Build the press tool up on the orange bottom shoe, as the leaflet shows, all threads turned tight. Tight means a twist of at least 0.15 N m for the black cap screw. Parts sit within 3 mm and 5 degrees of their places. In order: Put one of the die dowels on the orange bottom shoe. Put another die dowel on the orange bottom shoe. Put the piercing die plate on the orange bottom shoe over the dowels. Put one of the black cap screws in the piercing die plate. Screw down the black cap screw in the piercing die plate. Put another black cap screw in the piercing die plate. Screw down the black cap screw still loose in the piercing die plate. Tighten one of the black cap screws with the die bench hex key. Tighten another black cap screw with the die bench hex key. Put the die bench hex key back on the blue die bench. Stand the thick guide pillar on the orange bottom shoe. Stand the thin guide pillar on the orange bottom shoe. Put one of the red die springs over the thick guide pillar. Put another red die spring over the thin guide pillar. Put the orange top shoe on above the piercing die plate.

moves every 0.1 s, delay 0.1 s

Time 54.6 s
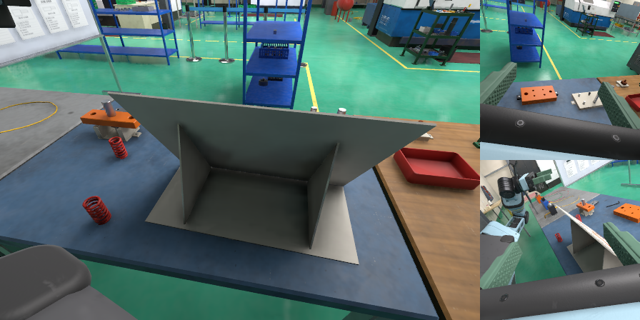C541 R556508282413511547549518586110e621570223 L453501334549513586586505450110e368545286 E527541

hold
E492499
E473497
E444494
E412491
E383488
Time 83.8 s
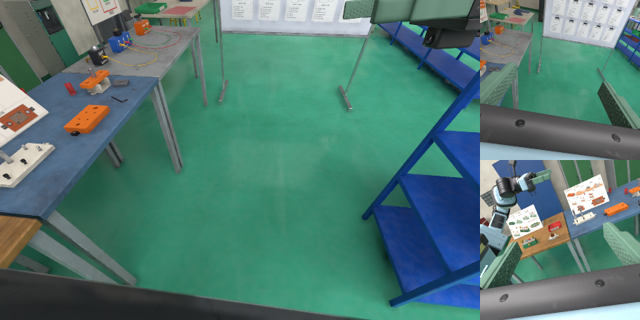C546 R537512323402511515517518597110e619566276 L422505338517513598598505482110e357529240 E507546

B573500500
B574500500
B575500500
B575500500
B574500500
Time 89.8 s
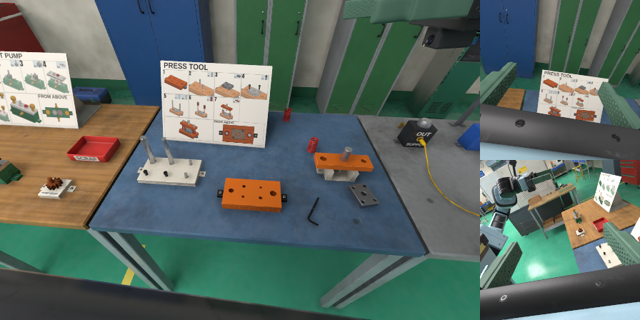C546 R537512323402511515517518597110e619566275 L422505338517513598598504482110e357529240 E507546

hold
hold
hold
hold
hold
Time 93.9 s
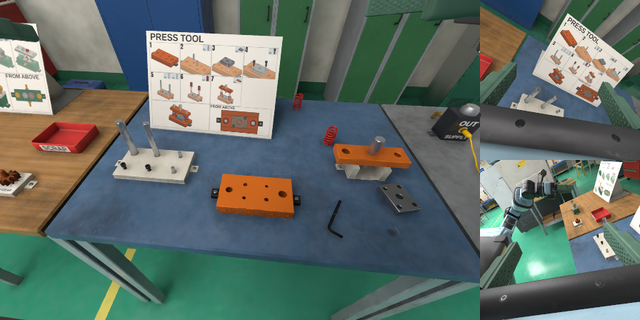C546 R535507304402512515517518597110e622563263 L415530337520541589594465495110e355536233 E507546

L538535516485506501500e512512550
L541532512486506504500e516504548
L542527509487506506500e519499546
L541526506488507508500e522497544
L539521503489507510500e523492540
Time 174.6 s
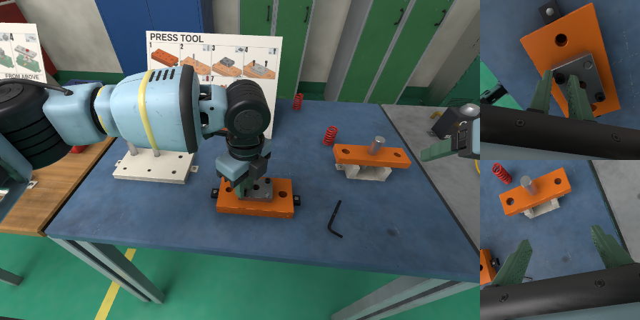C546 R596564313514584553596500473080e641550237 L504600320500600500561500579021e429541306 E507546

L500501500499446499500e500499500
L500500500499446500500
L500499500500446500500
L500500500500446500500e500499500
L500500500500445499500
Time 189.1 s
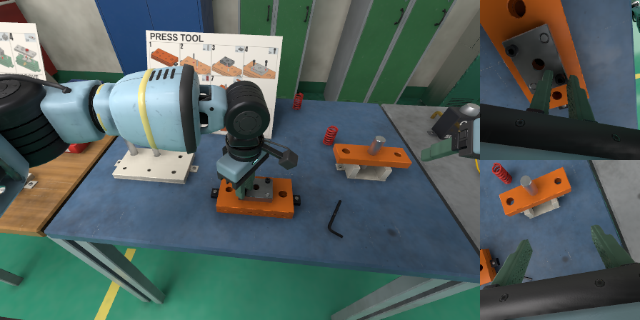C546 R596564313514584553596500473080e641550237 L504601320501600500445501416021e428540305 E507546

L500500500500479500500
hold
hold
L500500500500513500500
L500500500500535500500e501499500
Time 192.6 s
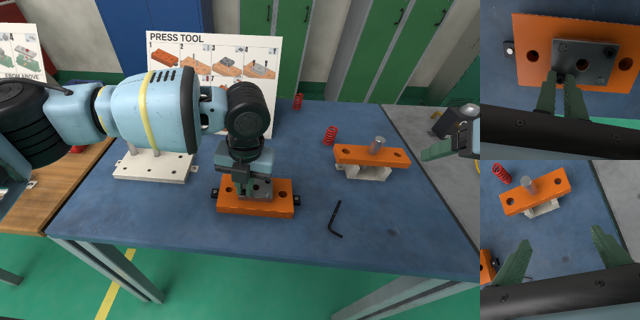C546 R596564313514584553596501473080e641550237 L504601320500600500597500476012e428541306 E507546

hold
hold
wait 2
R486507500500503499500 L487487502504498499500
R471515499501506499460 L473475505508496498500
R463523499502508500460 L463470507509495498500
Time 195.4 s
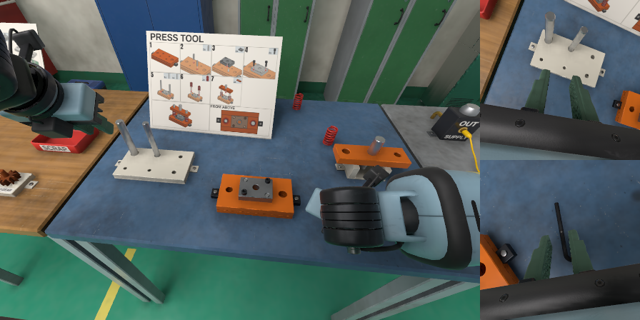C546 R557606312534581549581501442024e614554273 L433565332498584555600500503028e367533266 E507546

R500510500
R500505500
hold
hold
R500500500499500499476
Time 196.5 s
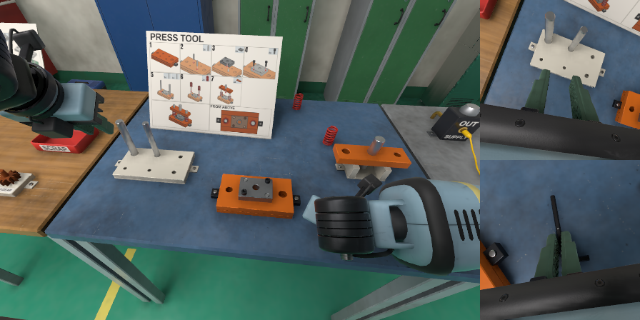C546 R557611311534581548581500442006e613556273 L433565332498584555600500503028e367533266 E507546

R500482500499498500500e503483501
R497480500495484503500e514474492
R493483500490470505500
R492485499487463505500
R491485498486461504500
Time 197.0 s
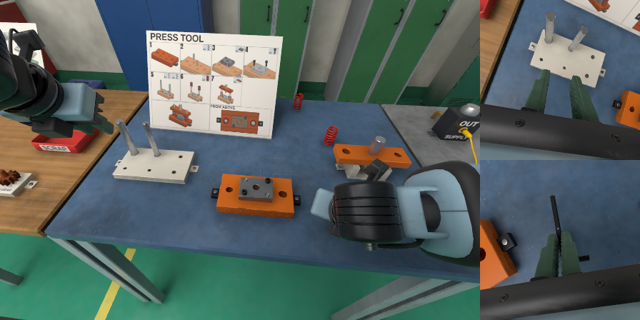C546 R556603311521585548592499461006e619548270 L433565332498584555600500503028e367533266 E507546

R490486498486461502500
R490486498486461500500
R490486498486461497500e498485502
R490487498487461495500e491486509
R489488498488461493500e485489515
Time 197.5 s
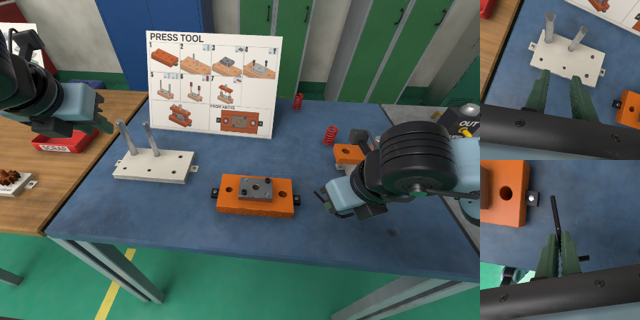C546 R550596310491596527595500532006e625540264 L433564332498584555600500503028e367533266 E507546

R489489498489461492500e481490518
R490490498490461490500
R490490500492461488500
R490492500494461487500e470484521
R490491501495461487500e468480519
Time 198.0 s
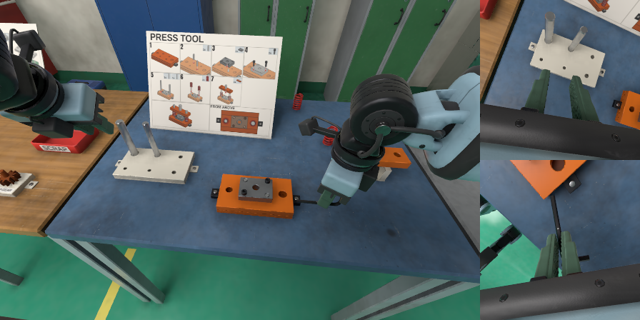C546 R545590309498600501549500587006e614535274 L433565332498584555600500503028e367533266 E507546

R490491503497461486500
R489492504500461486500
R488493504502461486500
R488493505504462486500
R487494506506462487500
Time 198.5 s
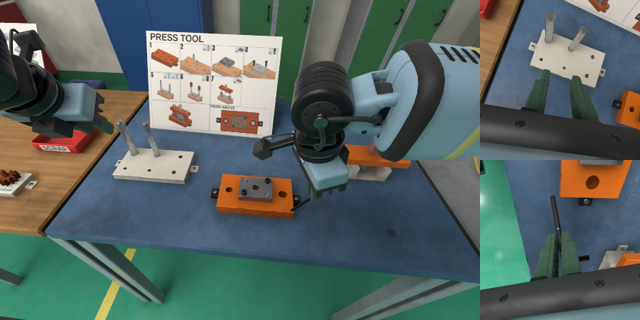C546 R538586311523597506478500598006e598527282 L433565332498584555600500503028e367533266 E507546

R485495507507461488500
R484495508509461489500e489486501
R483494508510461491500
R482495507511462493500
R480496506512462494500
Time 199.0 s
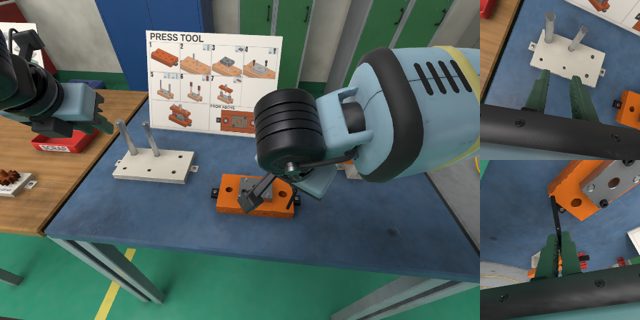C546 R530582314528587540419500558006e590520284 L433565332498584555600500503028e367533266 E507546

R479497506513462496500e512504497
R478497506514461498500e519508495
R477498505514461501500e526506491
R476499503513461503500
R477502501513461505500
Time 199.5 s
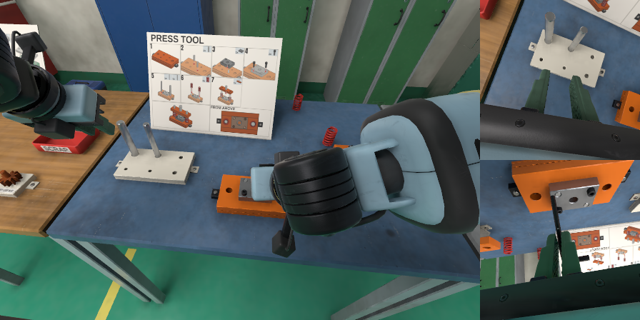C546 R519581318493572569401500490006e597522282 L433565332498584555600500503028e367533266 E507546

R480502500512464506500
R489504499507477505500
R496502500
R499500500500499501500
R500500500500500500500
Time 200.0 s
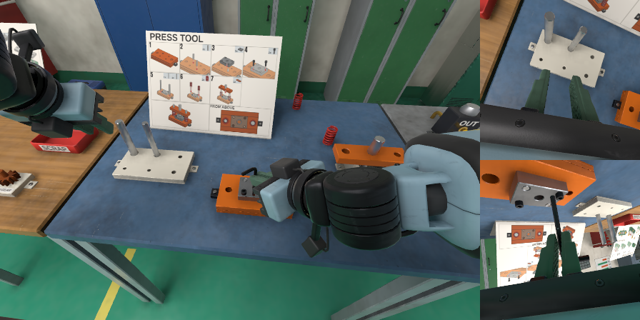C546 R511581318454558567417500444006e609529276 L433564332498584555600500503028e367533266 E507546

hold
R500501501
R494501504501500498500
R488502506503500496500
R486502508504501496500
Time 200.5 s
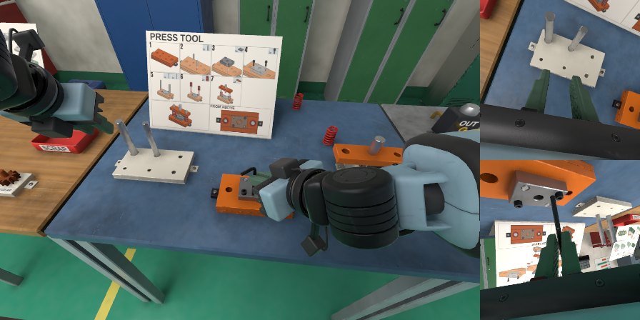C546 R510582319455558568418502443006e608529277 L433564332498584555600500503028e367533266 E507546

R488503507504501496500
R493503504
R498503501
R500502500
R499501499
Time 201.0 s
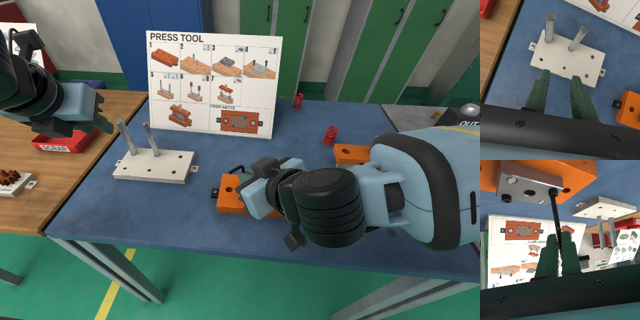C546 R505583322458557571417509444006e601529281 L433565332498584555600500503028e367533266 E507546

hold
R499502499
R500502500499500502500
R502502501497500504500
R502502502
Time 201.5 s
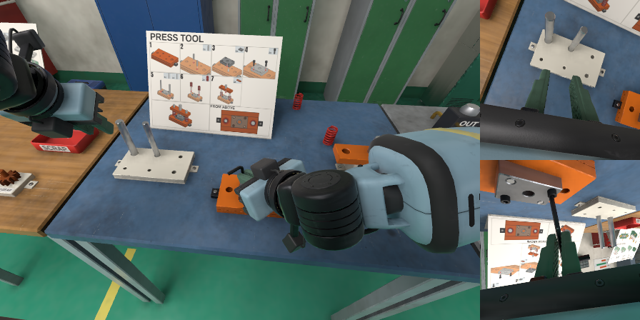C546 R505583321458557571417508444006e601530281 L433565332498584555600500503028e367533266 E507546

hold
hold
hold
R502503501498493501500
R503502502497490503500
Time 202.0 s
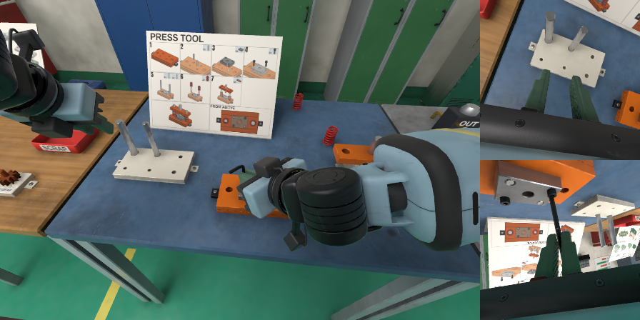C546 R505583322455557569418505443006e603531280 L433565332498584555600500503028e367533266 E507546

R503502501497504503500e499501500
R500502500499518501500
R498502499500510500500
R500502500499496500500
R502502501499493500500
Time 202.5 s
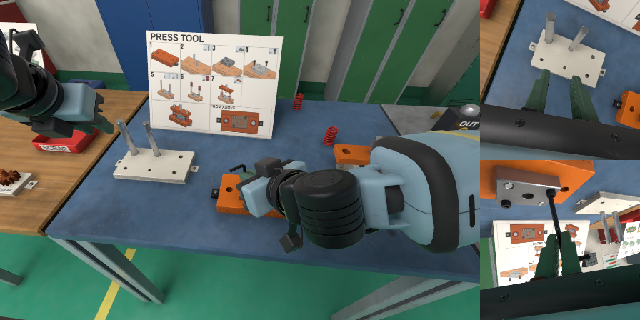C546 R506583322458557571414501448006e602532281 L433565332498584555600500503028e368533266 E507546

hold
R500502500
hold
hold
R501499500499499500500
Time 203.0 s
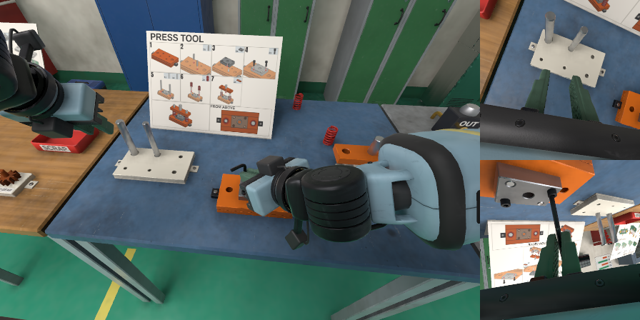C546 R506583322455557569417501444006e604531280 L433565332498584555600500503028e367533266 E507546

R501496499
R504494497
R508496494
R512498492499500499500
R513500492
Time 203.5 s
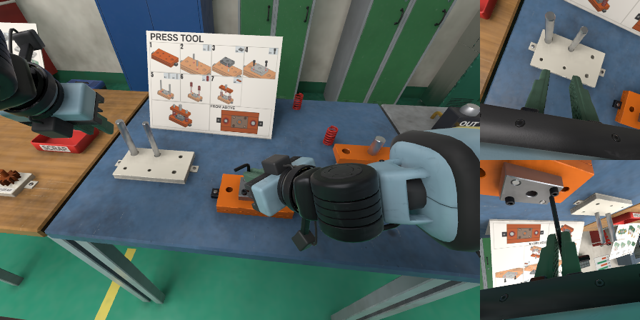C546 R508582320454557568417500444006e607530278 L433565332498584555600500503028e367533266 E507546

R508500495
hold
hold
hold
R494501503501499499500
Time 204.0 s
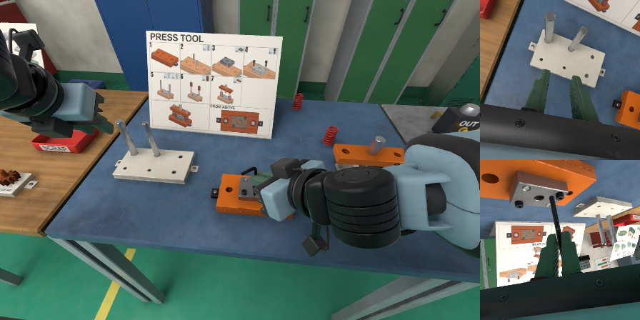C546 R511582318454558567417500444006e610529276 L433565332498584555600500503028e367533266 E507546

R488502506503498497500
R485502507503498496500
R486502506503499496500
R492502503502499498500
R498503501
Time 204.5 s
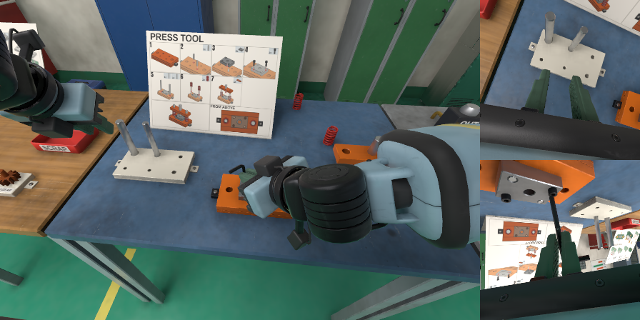C546 R505582321456558569419508442006e603529280 L433565332498584555600500503028e367533266 E507546

R500503500
hold
R499501499
hold
R500501500498500502500
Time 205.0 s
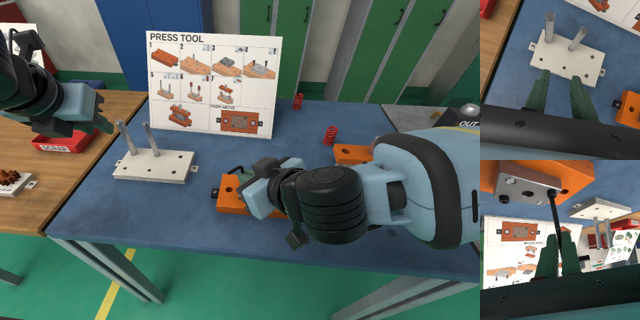C546 R504583321456558569419508441006e602530280 L433565332498584555600500503028e367533266 E507546

R502501502497500504500
Re506499497
hold
hold
hold
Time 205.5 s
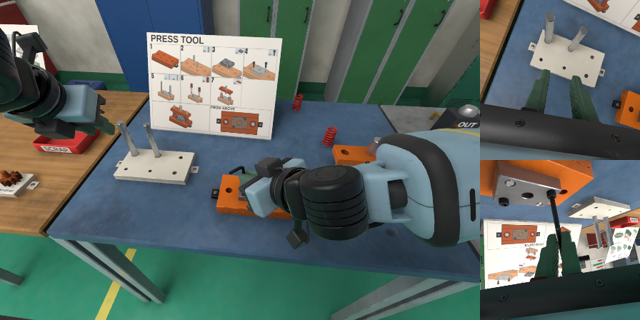C546 R505585322454558567419503441006e604531280 L433566333498584555600500503028e367533266 E507546

R501500501499498502500
R502501501498497504500
R502501501498500503500
R501501500499502501500
R500500500500502500500
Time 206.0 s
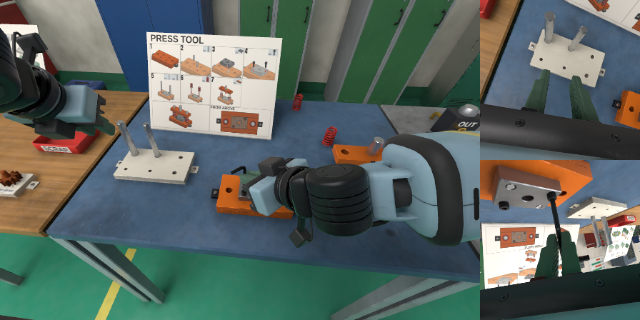C546 R505585323451558565420499440006e606532279 L433566333498584555600500503028e367533266 E507546

hold
R500500500
hold
R500501500500500500522
hold
R500500500
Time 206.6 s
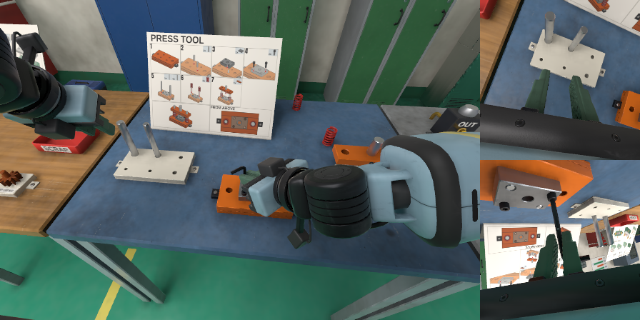C546 R506586323451557566419499441016e606533279 L433566333498584555600500503028e367533266 E507546

hold
hold
hold
R502497497
R504494494499502499500
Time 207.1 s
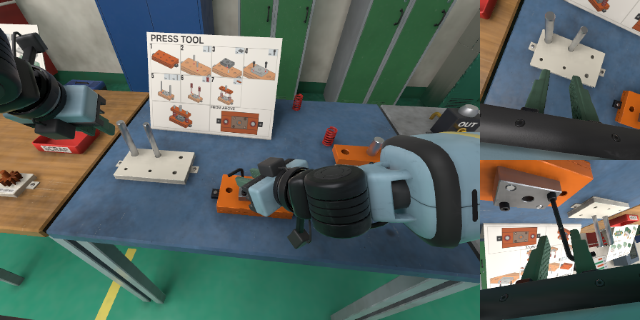C546 R506585322451557566419499441028e606533279 L433566333498584555600500503028e367533266 E507546

R505492492494513496500
R505492491489524493500
R504491490485530493500
R504489490484531494500e457475511
R503488491484531496500e461478508
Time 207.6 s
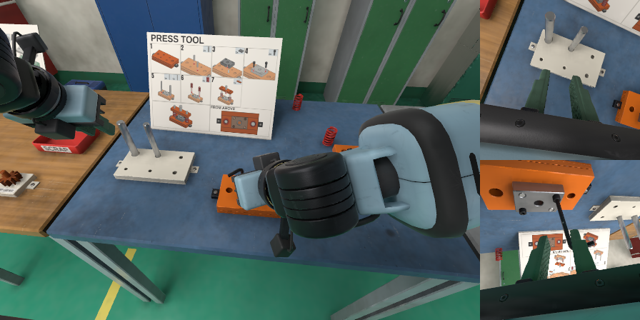C546 R508581317480572566404498473028e596525283 L433566333498584555600500503028e367533266 E507546

R501487492484531497500e464483506
R497487495483531499500e467491506
R495488499483531502500e471496505
R494491504484531504500e475498504
R493494507485530506500e478505505
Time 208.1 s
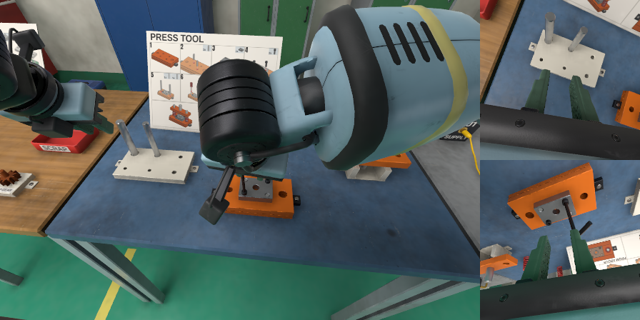C546 R507573314512590542405499530028e578516286 L433565332498584555600500503028e367533266 E507546

R492496509486530508500e484509505
R492499510487530509500
R492501511488530510500
R492504510490528511500
R495504507494517507500
